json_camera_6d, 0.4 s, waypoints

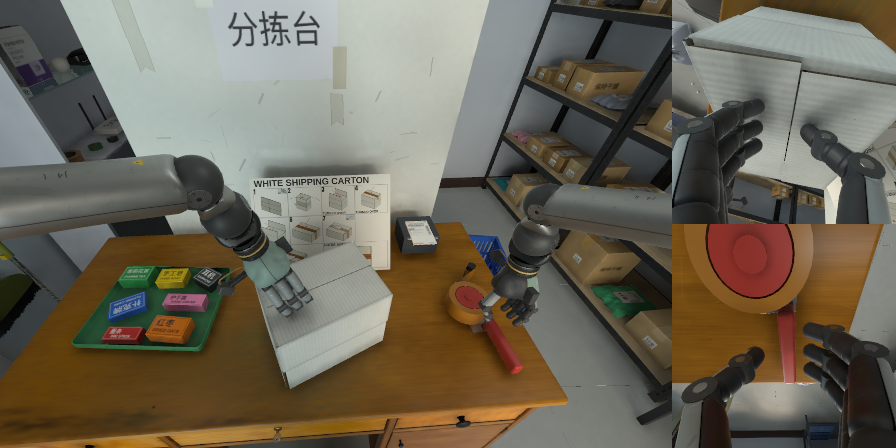R 398 220 708, 2 83 55, 99 -10 12, 38, tips 0 -29 145, 23 27 147, 0 27 147, -23 27 147. L -91 145 611, 35 69 64, -46 -46 76, 37, tips 0 26 144, 23 -27 146, 0 -29 146, -23 -29 146. Base. Head -11 40. Camera 721, 0 -76 -65
{"right": {"position": [0.398, 0.220, 0.708], "rotation": [-0.151, -0.544, 0.826, 0.988, -0.098, 0.117], "gripper": 0.038, "thumb": [0.000, -0.029, 0.145], "index": [0.023, 0.027, 0.147], "middle": [0.000, 0.027, 0.147], "ring": [-0.023, 0.027, 0.147]}, "left": {"position": [-0.091, 0.145, 0.611], "rotation": [-0.814, 0.561, -0.154, -0.462, -0.463, 0.757], "gripper": 0.037, "thumb": [0.000, 0.026, 0.144], "index": [0.023, -0.027, 0.146], "middle": [0.000, -0.029, 0.146], "ring": [-0.023, -0.029, 0.146]}, "base": [0.000, 0.000, 0.000], "head": [-0.192, 0.702]}

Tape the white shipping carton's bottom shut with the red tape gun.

{"right": {"position": [0.400, 0.251, 0.730], "rotation": [-0.142, -0.551, 0.822, 0.990, -0.092, 0.110], "gripper": 0.039, "thumb": [0.000, -0.029, 0.145], "index": [0.023, 0.026, 0.147], "middle": [0.000, 0.027, 0.147], "ring": [-0.023, 0.027, 0.147]}, "left": {"position": [-0.091, 0.148, 0.614], "rotation": [-0.812, 0.563, -0.155, -0.464, -0.460, 0.757], "gripper": 0.042, "thumb": [0.000, 0.030, 0.145], "index": [0.023, -0.029, 0.147], "middle": [0.000, -0.029, 0.146], "ring": [-0.023, -0.029, 0.146]}, "base": [0.000, 0.000, 0.000], "head": [-0.192, 0.702]}
